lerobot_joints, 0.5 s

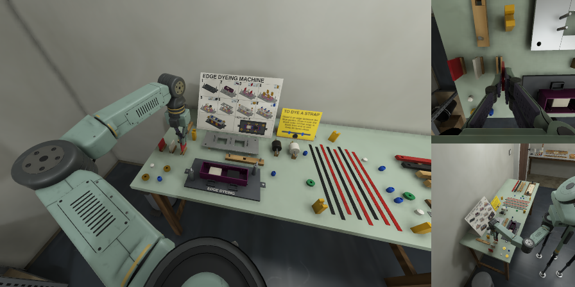R joints -54 100 85 94 80 95 -19, 755 60 91, 0 0 -100, -37 -93 0, 5. Torso joints 618. Base. Camera 237 -12 551, 71 -11 -70, -15 -99 0
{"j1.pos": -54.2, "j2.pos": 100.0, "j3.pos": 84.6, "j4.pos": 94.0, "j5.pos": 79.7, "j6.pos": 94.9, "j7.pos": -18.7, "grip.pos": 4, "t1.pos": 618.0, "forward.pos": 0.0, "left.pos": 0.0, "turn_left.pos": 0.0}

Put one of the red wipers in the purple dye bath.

{"j1.pos": -56.3, "j2.pos": 104.2, "j3.pos": 79.7, "j4.pos": 108.6, "j5.pos": 71.3, "j6.pos": 98.0, "j7.pos": -33.3, "grip.pos": 0, "t1.pos": 618.0, "forward.pos": 0.0, "left.pos": 0.1, "turn_left.pos": 0.0}
